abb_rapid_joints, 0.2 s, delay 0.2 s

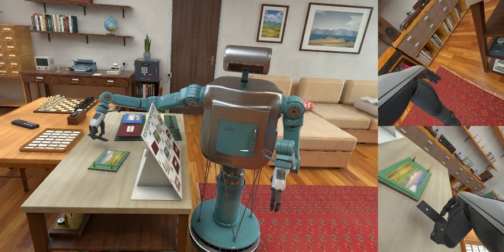R joints -32 55 72 77 85 -75 -40, 276 -719 842, -1 0 -100, 99 -12 -1, 10, tips 18 29 107, 18 63 108, 6 45 65. L joints 6 11 -13 144 1 -108 17, 368 195 760, -17 0 -99, -99 0 17, 96, tips 15 12 123, 21 -106 124, 4 -106 125. Torso joints 200. Base. Camera 1285 31 1388, -91 -22 -36, -26 96 6
T_ROB_R: MoveAbsJ [-31.8,55.5,72.0,77.1,84.8,-75.4,-40.4], vmax, fine, tool0;
T_ROB_R: g_MoveTo 10.2;
T_ROB_R: Set_thumb [17.8,28.7,107.1];
T_ROB_R: Set_index [17.8,63.2,107.9];
T_ROB_R: Set_middle [6.3,44.5,64.7];
T_ROB_L: MoveAbsJ [5.9,10.6,-13.0,143.8,1.3,-107.7,17.1], vmax, fine, tool0;
T_ROB_L: g_MoveTo 96.0;
T_ROB_L: Set_thumb [15.1,12.0,123.1];
T_ROB_L: Set_index [21.2,-105.7,124.2];
T_ROB_L: Set_middle [4.1,-106.2,125.3];
Set_torso [199.6];
Set_base [0.0,0.0,0.0];

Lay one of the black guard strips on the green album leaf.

T_ROB_R: MoveAbsJ [-27.1,60.2,62.6,78.4,87.5,-73.6,-38.1], vmax, fine, tool0;
T_ROB_R: g_MoveTo 0.0;
T_ROB_R: Set_thumb [17.8,31.5,104.9];
T_ROB_R: Set_index [18.7,58.3,105.9];
T_ROB_R: Set_middle [6.3,44.6,64.7];
Set_base [-0.1,0.1,0.0];
